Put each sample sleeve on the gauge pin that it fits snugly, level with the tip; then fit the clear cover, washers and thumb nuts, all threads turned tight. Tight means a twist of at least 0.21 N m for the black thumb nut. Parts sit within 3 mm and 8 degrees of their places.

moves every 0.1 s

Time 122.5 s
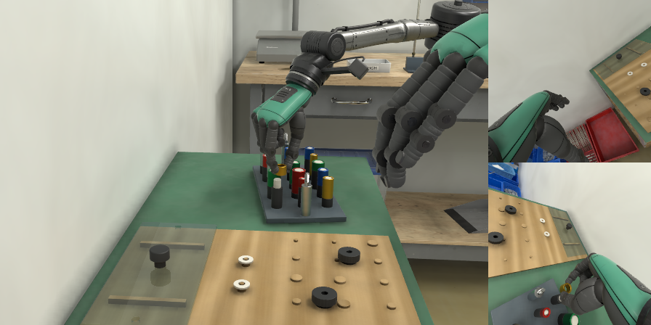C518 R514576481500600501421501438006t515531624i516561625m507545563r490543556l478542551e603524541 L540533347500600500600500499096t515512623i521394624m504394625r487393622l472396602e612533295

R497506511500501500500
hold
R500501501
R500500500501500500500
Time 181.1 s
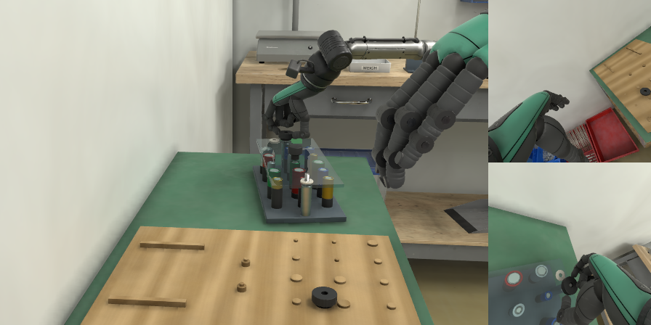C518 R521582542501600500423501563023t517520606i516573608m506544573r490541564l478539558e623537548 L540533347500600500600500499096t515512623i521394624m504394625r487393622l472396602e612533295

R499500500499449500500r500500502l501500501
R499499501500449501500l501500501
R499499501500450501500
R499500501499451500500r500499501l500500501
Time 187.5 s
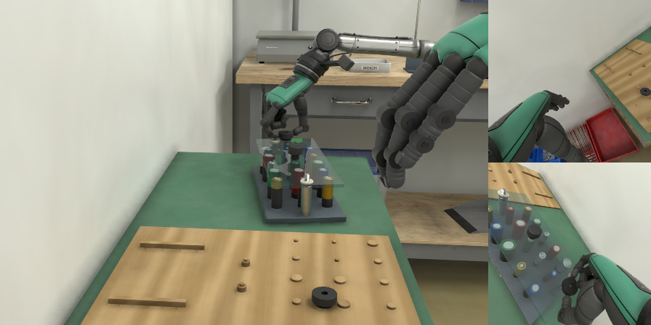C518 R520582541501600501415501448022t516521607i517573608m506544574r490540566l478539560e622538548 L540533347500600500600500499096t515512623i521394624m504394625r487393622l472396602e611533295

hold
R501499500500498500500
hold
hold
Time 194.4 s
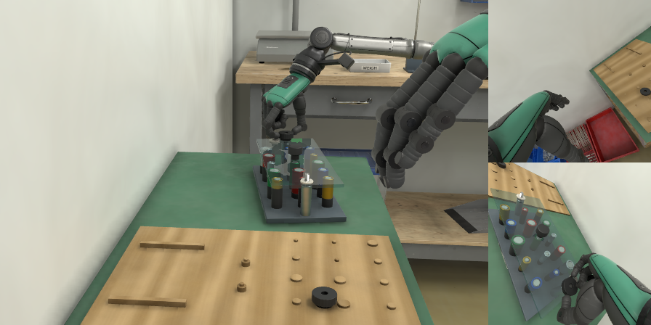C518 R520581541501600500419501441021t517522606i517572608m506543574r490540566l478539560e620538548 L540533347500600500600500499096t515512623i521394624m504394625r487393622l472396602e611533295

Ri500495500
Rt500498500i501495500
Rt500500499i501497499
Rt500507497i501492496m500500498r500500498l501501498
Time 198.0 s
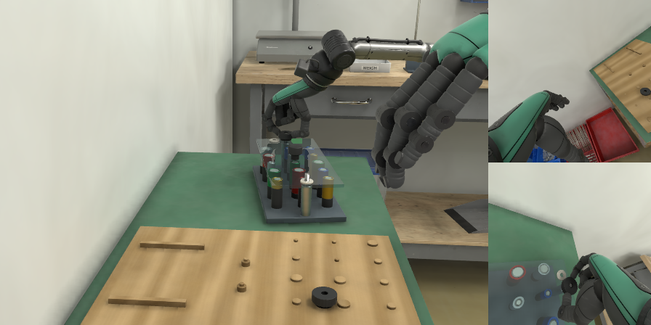C518 R521581541500600500421500561018t517524606i517570609m506545563r490542556l478541551e624539549 L540533347500600500600500499096t515512623i521394624m504394625r487393622l472396602e611533295

R500499500t500497500i500502499
Rt499496500i499504499
Rt499498500
Rm500499505r500499502l500499503
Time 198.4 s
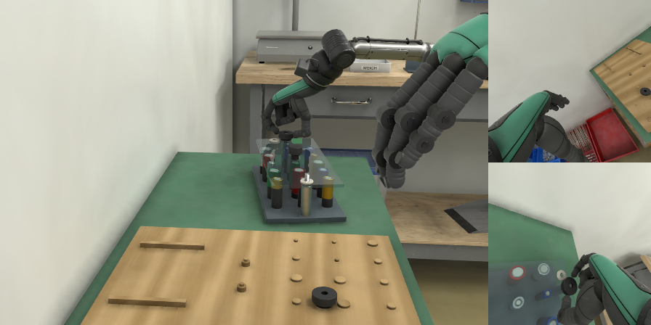C518 R521581541500600500421500561024t517521606i516574608m506545563r490542556l478541551e623539548 L540533347500600500600500499096t515512623i521394624m504394625r487393622l472396602e611533295

Rm500499506r500499506
R500500500500497500500i500499500m500500506l501498504
R500500500500482500500m500500506l501499504
R500500500500466500500m500499505r500500502l500500503
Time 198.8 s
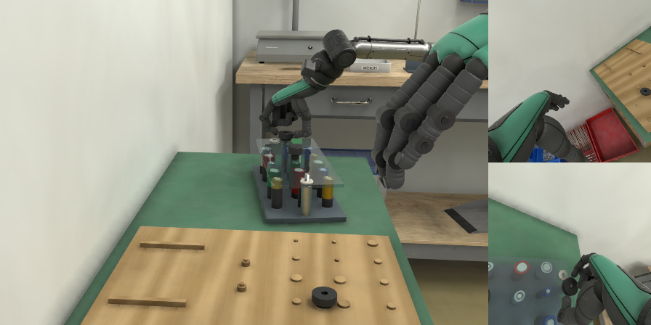C518 R521582541501600500411501546023t516521606i516573608m506544571r490541562l479539556e625539549 L540533347500600500600500499096t515512623i521394624m504394625r487393622l472396602e611533295

R500500501500459500500m500499504r500500502l500500503
R500500502500457500500r500500502
R499500501500457500500r500500502
R499500501500457500500r500500502l501500501
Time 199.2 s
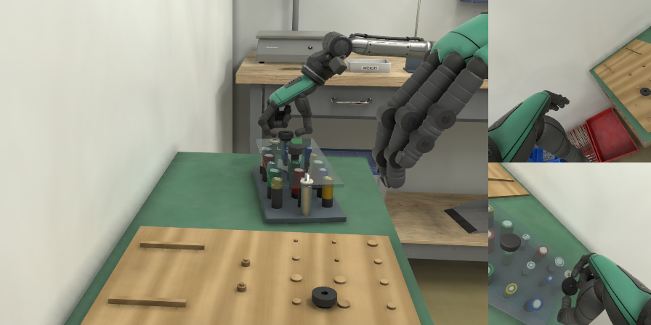C518 R520582541501600500401501484022t516521606i516573608m506543574r490540565l478539559e628539549 L540533347500600500600500499096t515512623i521394624m504394625r487393622l472396602e611533295

R499500500500456499500
R499500500500459500500
R499499499499474500500
R500499500
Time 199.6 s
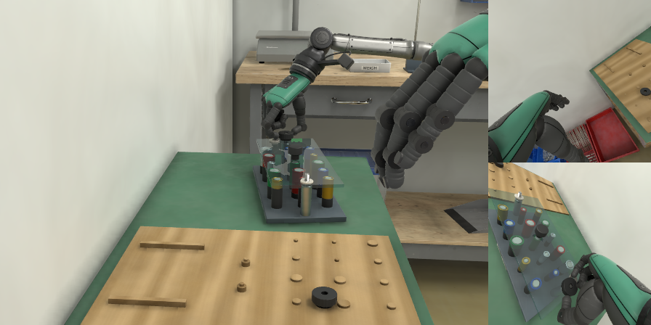C518 R520581541501600500419500441022t516521606i516573608m506543574r490540566l479539559e620539548 L540533347500600500600500499096t515512623i521394624m504394625r487393622l472396602e611533295

hold
hold
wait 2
Rt501505500i501495500
hold
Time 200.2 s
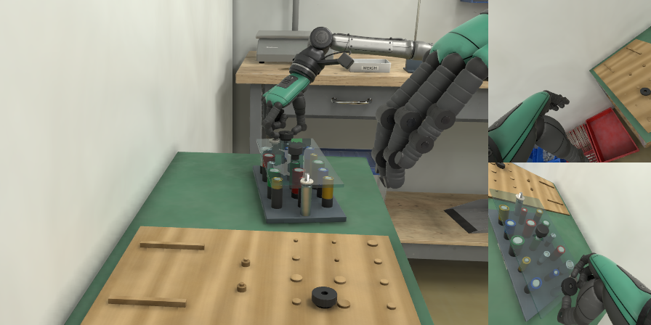C518 R520581541501600500419501441021t516522606i517572608m506543574r490540566l479539559e620539548 L540533347500600500600500499096t515512623i521394624m504394625r487393622l472396602e611533295

Ri501495500
Rt500498500i501495500
Rt500501499i500497499
Rt500508497i501491496m500500498r500500498l500500498
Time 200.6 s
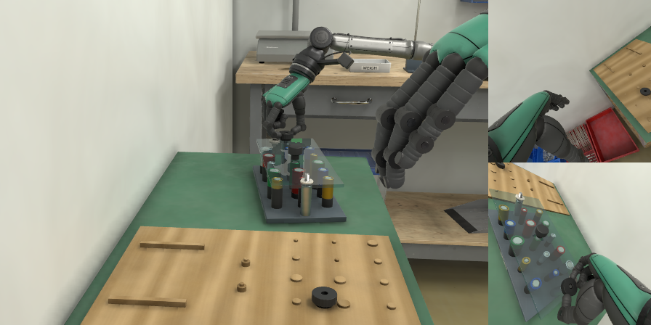C518 R520581541501600500419501441017t517523606i517567608m506543574r490540566l479539559e620539548 L540533347500600500600500499096t515512623i521394624m504394625r487393622l472396602e611533295

Rt501516494i502486492m500500497r500500497
Rt502516494i503485492m500500497l500500497
R501499500500504501500t502518494i503483492m500500497r500500497
R501499500500511501500m500500497r500500497l501501498
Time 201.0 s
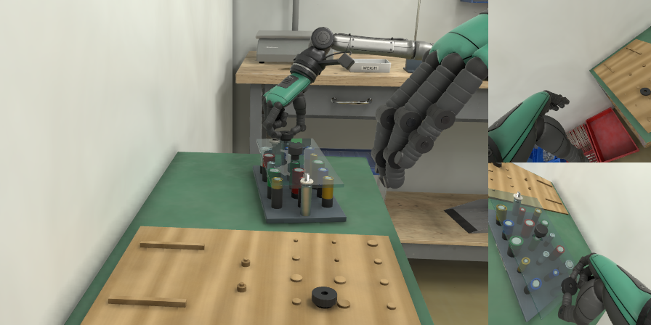C518 R520581541500600500417500445015t517525606i517567608m506544570r490540562l479540556e621539548 L540533347500600500600500499096t515512623i521394624m504394625r487393622l472396602e611533295

R501499500500517500500m500500497l501501498
R500500500500518500500t502517493m500500497r500500497l500501498
R500500500500518501500
R501500500500519501500m500500497r500501497l500500498
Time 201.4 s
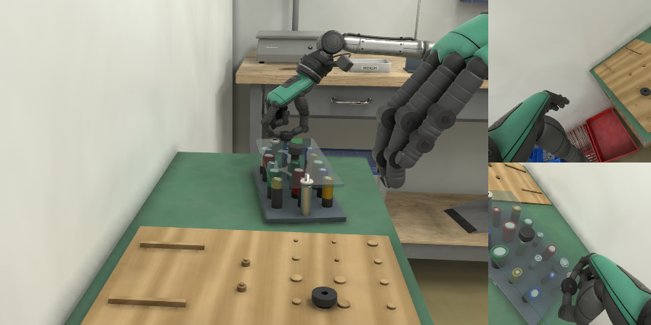C518 R520581541500600500405500469015t517525607i517567608m506544567r490540559l479541554e625539549 L540533347500600500600500499096t515512623i521394624m504394625r487393622l472396602e611533295

R501499500500515500500
R500499500500507500500i504482491m500500497r500501498l500501498
hold
hold
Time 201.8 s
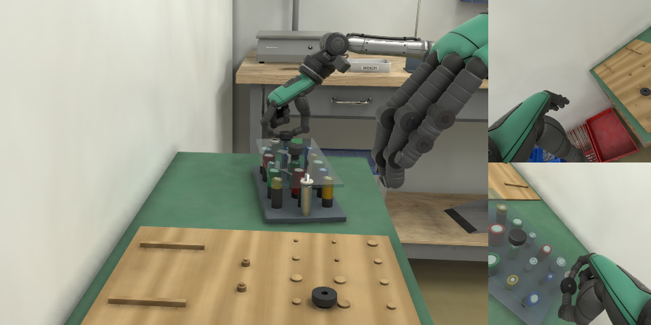C518 R520581542500600500402500479015t517525607i520567609m507544563r490541557l478542552e627539549 L540533347500600500600500499096t515512623i521394624m504394625r487393622l472396602e611533295

Rm500501499r500501499
R501500498500505500500
R501500498500514500500
R501500499500521500500
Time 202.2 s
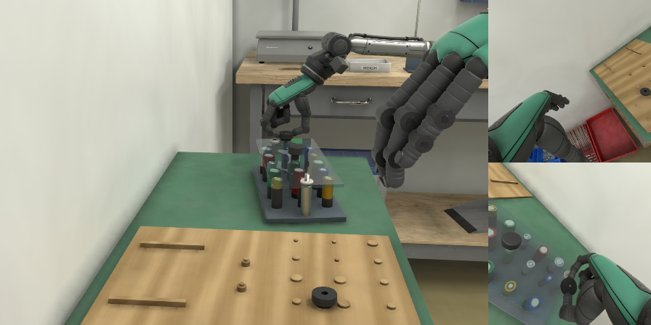C518 R520581542500600500400500492015t516526607i521567609m506545563r490542556l478542551e628538549 L540533347500600500600500499096t515512623i521394624m504394625r487393622l472396602e611533295

R501500499500523500500
R501499498500523500500
R501499498500523500500
R501499498500524500500
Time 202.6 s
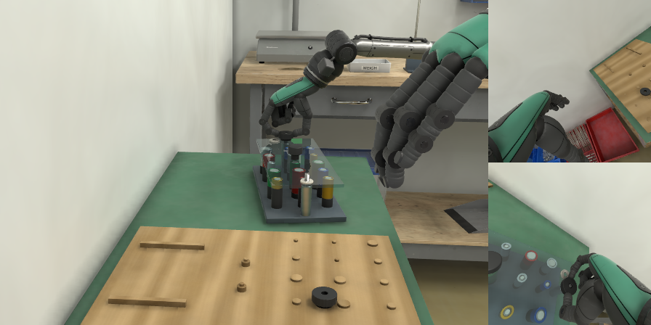C518 R520581542500600500404500527015t516526607i521567609m506545563r490542556l478542551e629538549 L540533347500600500600500499096t515512623i521394624m504394625r487393622l472396602e611533295

R501499498500524500500t505517493i500482490r499501499l500500499
R501499498500523500500
R501499498500523500500
R501499498500519500500
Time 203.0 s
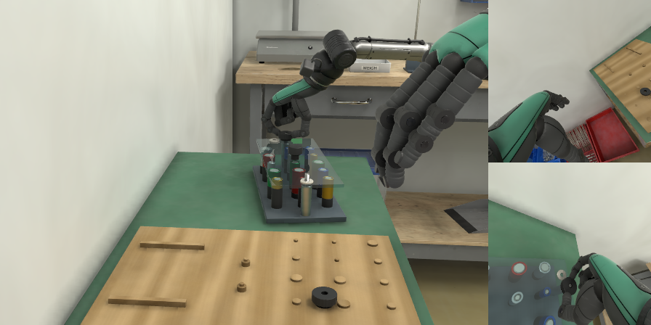C518 R521582542500600500418500558015t518526607i519567609m506545563r490543555l478542551e625539549 L540533347500600500600500499096t515512623i521394624m504394625r487393622l472396602e611533295

hold
hold
hold
R501499500
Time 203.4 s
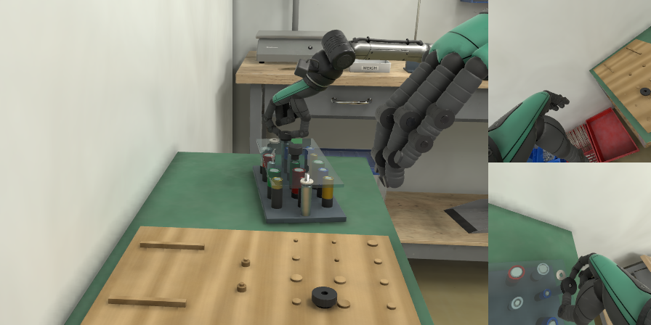C518 R521582542500600500421500561015t518526607i519567609m506545563r490543555l478542551e624539549 L540533347500600500600500499096t515512623i521394624m504394625r487393622l472396602e611533295

hold
hold
R500499499
R500499500
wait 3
Rt501512495i501487493
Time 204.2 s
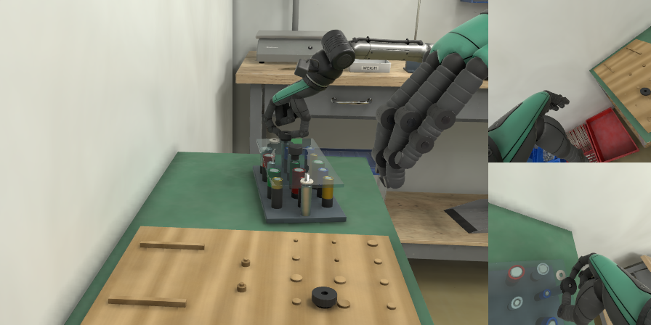C518 R521582542500600500421500561015t518525607i519567609m506545563r490543555l478542551e624539549 L540533347500600500600500499096t515512623i521394624m504394625r487393622l472396602e611533295

Rt500504499i500496499
R501499500t500499500i500501500
Rt500498500
Rt500497500i501502500
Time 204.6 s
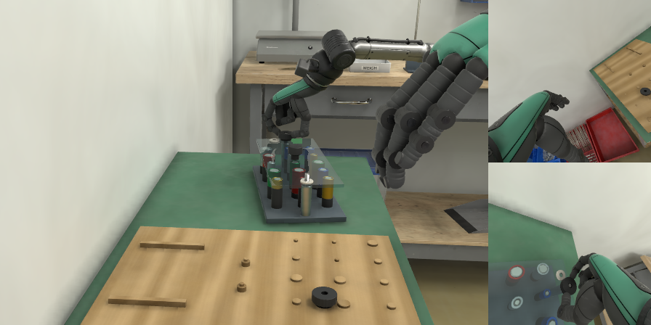C518 R521581542500600500421500561017t518525607i518568609m506545563r490543555l478542551e624539549 L540533347500600500600500499096t515512623i521394624m504394625r487393622l472396602e611533295

Rt499497500i500502499
Rt499496500i499506499m500499502r500499502l500499501
Rt499498500i499504499m500499506r500499504l500499504
Ri499502499m500498507r500498507l501498506
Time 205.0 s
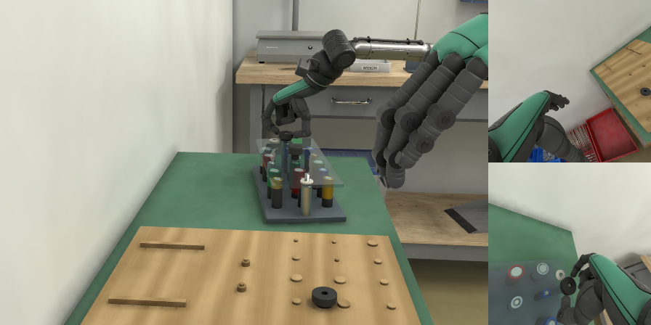C518 R521581542500600500421500561023t518520607i518573608m507544564r490542556l478541551e624539549 L540533347500600500600500499096t515512623i521394624m504394625r487393622l472396602e611533295

R500500500t499501499m500499507r500500505l501500504
R500500500500496500500m500500506r500500502l501500502
R499500499500481500500i499500500r500500502l500500502
R499500499500466499500r500500502
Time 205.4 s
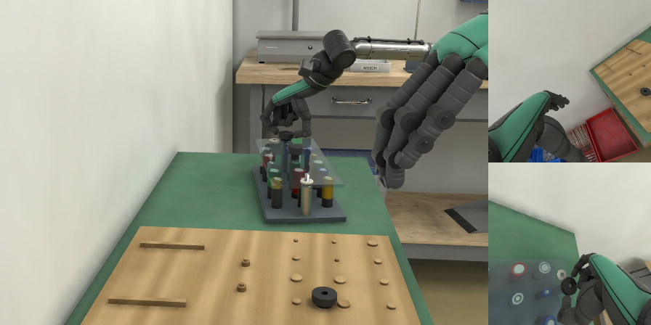C518 R521582541500600500414500551022t517521606i517573608m506543573r490541562l478540556e625539549 L540533347500600500600500499096t515512623i521394624m504394625r487393622l472396602e611533295

R500499499500458500500
R500499500500456500500r500500502l501500501
R499500501500456500500l501500501
R498500501500457500500
